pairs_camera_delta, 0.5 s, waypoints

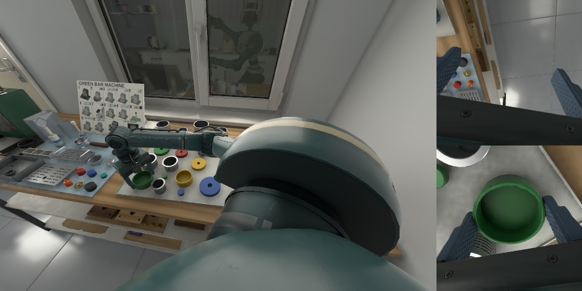R -311 134 597, 1 76 65, -59 52 -61, 78. L -405 54 194, 0 77 64, -50 56 -66, 110. Base. Head -60 40. Camera 518, 0 -77 -64

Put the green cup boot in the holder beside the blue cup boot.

R: position x=+4 y=-17 z=-12 rotation rx=+0.0 ry=+0.0 rz=+0.1 grip=-12 | base forward=+0 left=+0 turn_left=+0.0
